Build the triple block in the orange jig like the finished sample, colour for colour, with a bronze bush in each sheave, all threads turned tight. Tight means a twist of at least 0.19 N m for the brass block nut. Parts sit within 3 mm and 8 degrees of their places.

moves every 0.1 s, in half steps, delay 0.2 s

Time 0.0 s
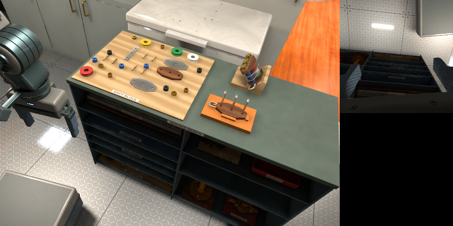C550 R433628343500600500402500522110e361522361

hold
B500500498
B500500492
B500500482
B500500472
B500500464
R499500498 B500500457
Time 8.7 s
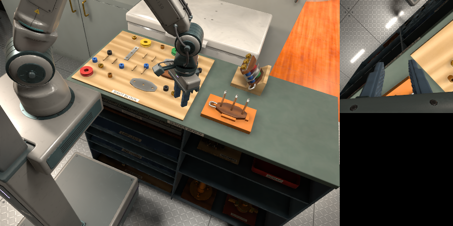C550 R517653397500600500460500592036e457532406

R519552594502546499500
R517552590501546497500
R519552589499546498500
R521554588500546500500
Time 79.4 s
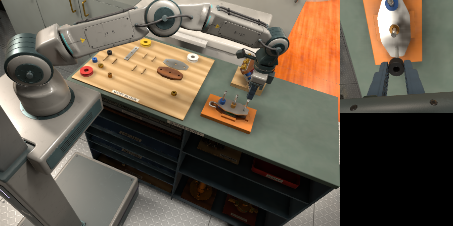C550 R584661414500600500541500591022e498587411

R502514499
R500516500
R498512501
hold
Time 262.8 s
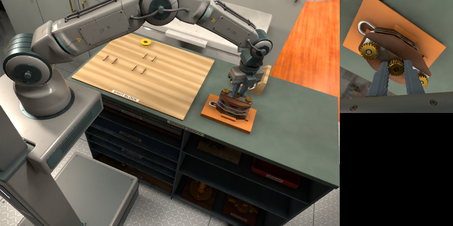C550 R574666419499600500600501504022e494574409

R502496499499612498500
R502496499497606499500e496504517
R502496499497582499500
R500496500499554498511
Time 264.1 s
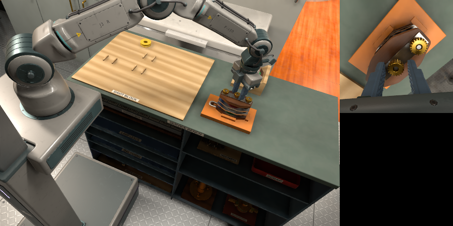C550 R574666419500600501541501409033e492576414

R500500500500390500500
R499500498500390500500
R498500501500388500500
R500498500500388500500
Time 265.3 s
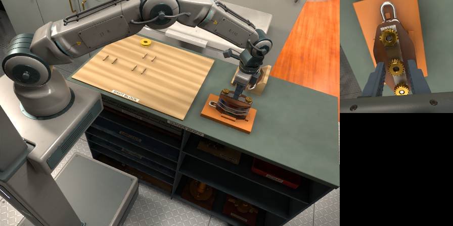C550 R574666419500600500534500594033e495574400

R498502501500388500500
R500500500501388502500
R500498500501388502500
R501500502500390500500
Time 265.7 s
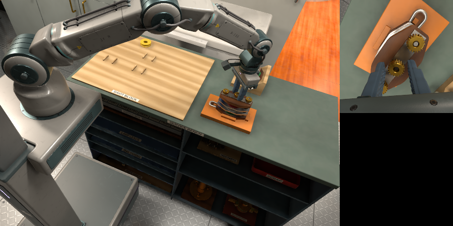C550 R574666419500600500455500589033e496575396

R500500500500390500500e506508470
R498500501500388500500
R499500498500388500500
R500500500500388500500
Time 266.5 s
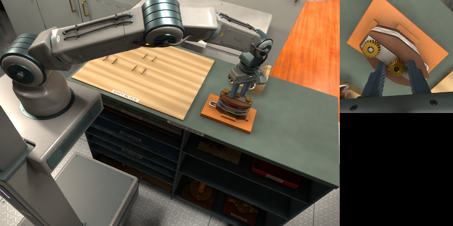C550 R574666419500600500414500449033e498578386

R500500500500416500500
R500500500500446500467
R498500501500470500500
R500500500500486500500
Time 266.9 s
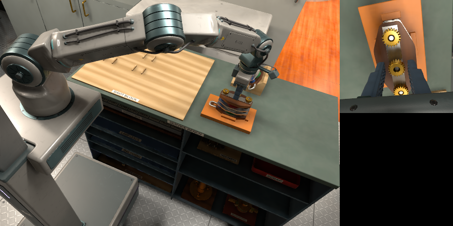C550 R574666419500600500459500409023e498580383

hold
hold
R500500500500546500500e501500504
R500500500500592500500
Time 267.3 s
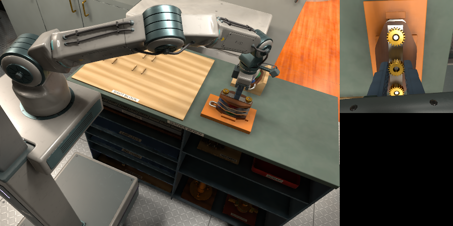C550 R574666419500600500465500406022e498580383

R500500500500610500500
R500500500500610500500
R500500500500612500500
R500500500500612500500
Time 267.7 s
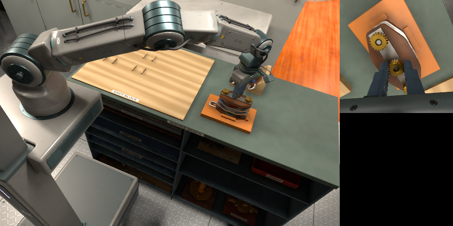C550 R574666419500600500417500445022e498579385

R500500500500612500500
R500500500500612500500e496492519
R500500500498612501500
R500500500498612501500
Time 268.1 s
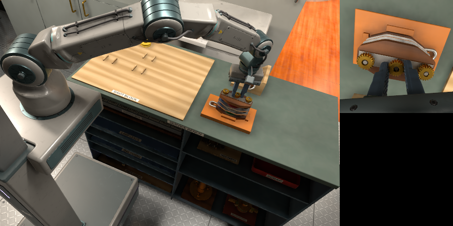C550 R574666419500600501406500533022e497576391

R500500500500612500500
R500500500499610498500
R500498500499610498500
R500498500500612500500e496496519
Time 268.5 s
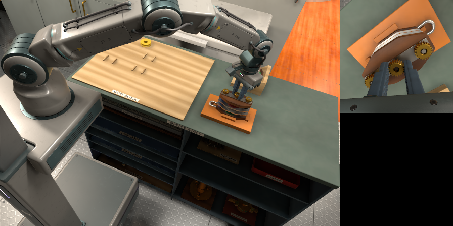C550 R574666419500600500460500592022e496575396

R500498500500612500500
R500498500500612500500
R500498500500612500500
R500498500499612498500
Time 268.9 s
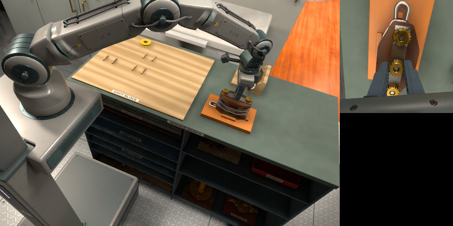C550 R574666419500600500540500592022e495574401

R500498500499610498500
R500498500500610500500
R500498500500612500500
R500498500499612498500e498502518
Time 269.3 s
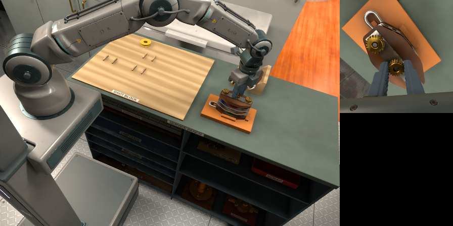C550 R574666419500600500590500544022e494574405

R500498500499612498500
R500498500499612498500
R502498499499612498500
R502498499499606498500
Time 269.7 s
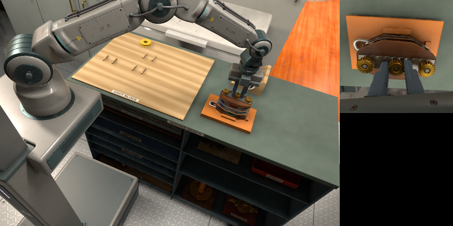C550 R574666419500600500589500454022e493575411

R502496499499582498500
R502496499499554498511
R502496499499530498500
R500500500500514500500
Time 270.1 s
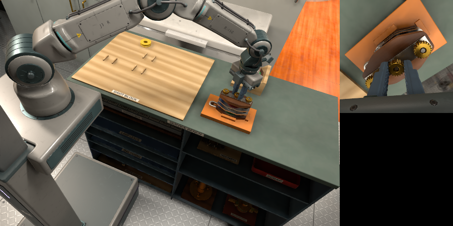C550 R574666419500600500547500411033e492576414

hold
hold
hold
R498498501500454500500
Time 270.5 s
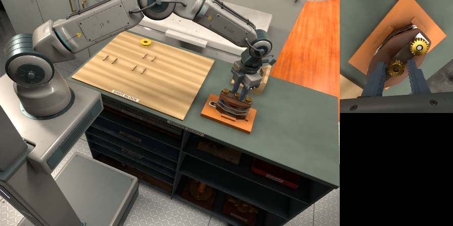C550 R574666419500600500541500409033e492576415

R498500501500408500500
R499500498500390500500
R499500498498390501500
R500500500500388500500
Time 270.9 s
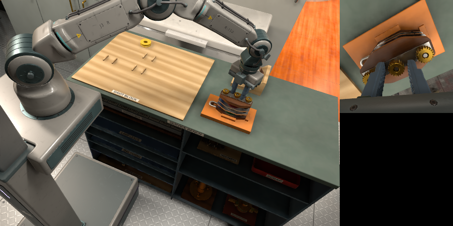C550 R574666419500600500581500441033e493575412

R500500500500388500500
R500500500500388500500
R500500500500388500500e506496470
R500500500501388502500
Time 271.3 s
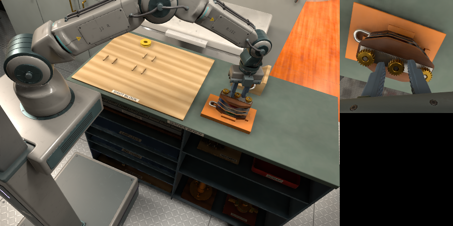C550 R574666419500600500598500519033e494574407

R500500500499390503500
R498500501498390501500
R498500501500388500500
R500500500500388500500
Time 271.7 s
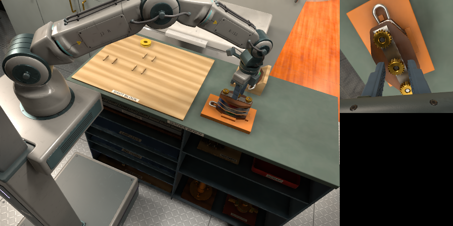C550 R574666419500600500553500585033e495574402

R500500500501390502500
R501500502501390502500
R499500498500388500500e506506470
R500500500500388500500
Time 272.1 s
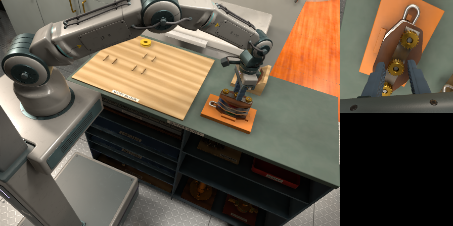C550 R574666419500600500474500597033e496575397

R498500501500388500500
R498500501500388500500
R498502501500388500500
R500500500500390500500
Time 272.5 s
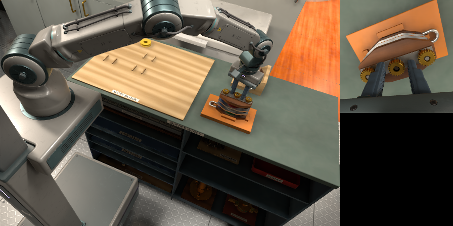C550 R574666419500600500412500547033e496576392

R500500500500390500500
R500500500500388500500
R500500500498388501500e506516476
R500500500498390501500
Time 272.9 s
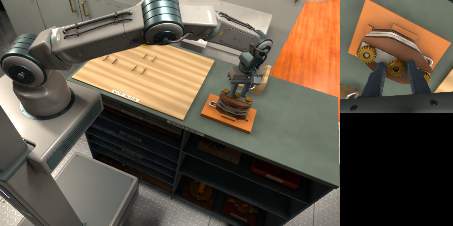C550 R574666419500600500405500468033e497578387

R500500500501394502500
R500500500501418502500
R500500500500446500467
R500500500500470500500
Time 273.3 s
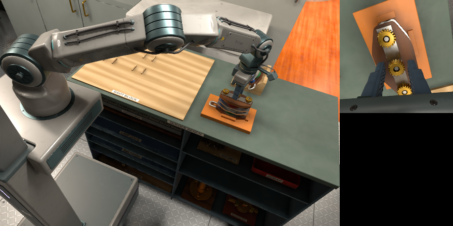C550 R574666419499600500451500413033e498581384

R498498501500486500500
hold
hold
hold
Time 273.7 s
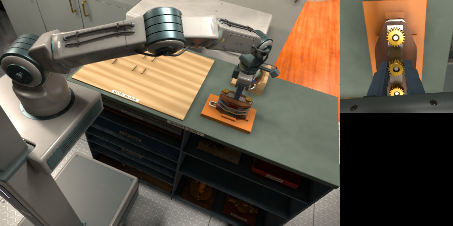C550 R574666419500600500465500407022e499581383

hold
R500500500500546500500
R500500500499590498500
R500498500499610498500
R500498500499612498500
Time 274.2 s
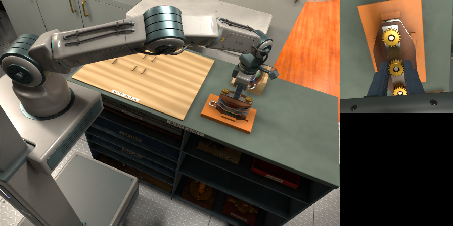C550 R574666419500600500437500422022e498580385

R500498500500612500500
R500498500499610498500e497490514
R500498500499610498500
R500498500500612500500
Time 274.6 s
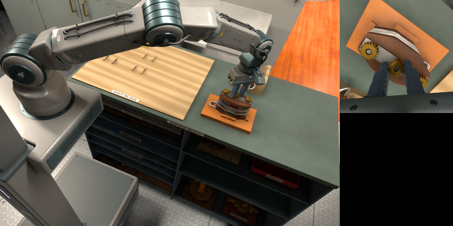C550 R574666419500600500400500493022e497578389

R500498500499612498500
R500498500499612498500
R500498500499612498500
R500498500499612498500
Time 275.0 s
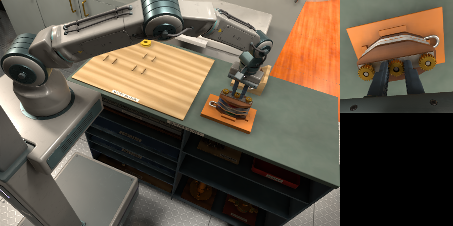C550 R574666419500600500427500568022e496576393

R500498500499612498500
R500498500500612500500
R500498500500610500500e496498519
R500498500499610498500
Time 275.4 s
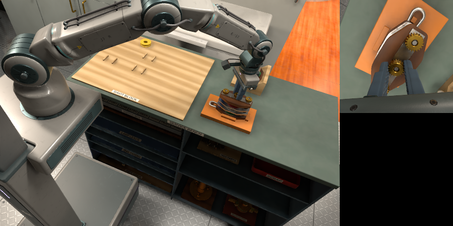C550 R574667419500600500500500600022e495574399

R500498500499612498500
R500498500500612500500
R500498500500612500500
R500498500499612498500
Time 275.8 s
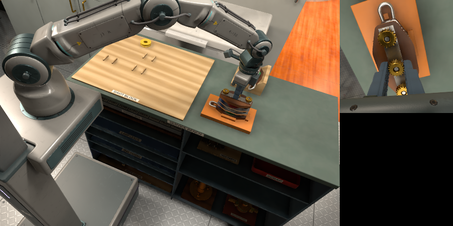C550 R574667419500600500573500569022e495574403

R500496500499612498500
R500496500499610498500
R500496500499610498500e497502520
R500496500499612498500
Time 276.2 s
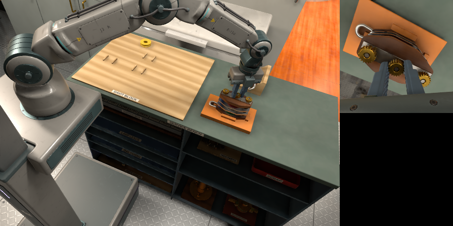C550 R574667419500600500600500494022e493575409

R502496499499612498500
R502496499499606498500
R502496499499582498500
R502496499499554498511
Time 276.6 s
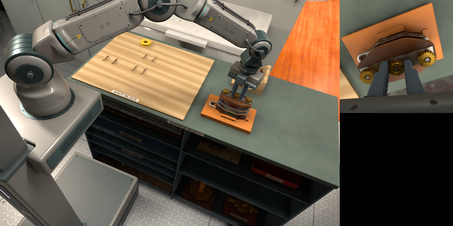C550 R574667419499600500565501424022e493576413

R502496499499530498500
R500498500499514498500
hold
hold
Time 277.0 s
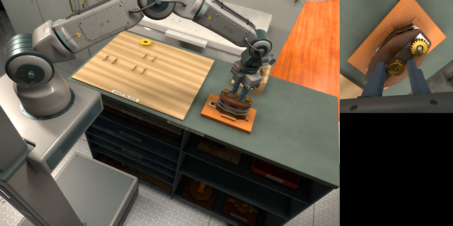C550 R574666419500600500541500409033e492576415

hold
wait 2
R500500500501454502500
R500500500499410503500
R499500498498390501500
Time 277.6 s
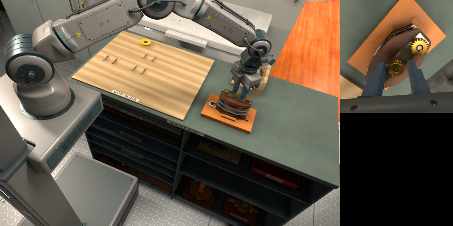C550 R574666420500600500552500415033e492576414

R498500501500388500500
R498500501501388502500e505492468
R499500498501388502500
R502500499500388500500
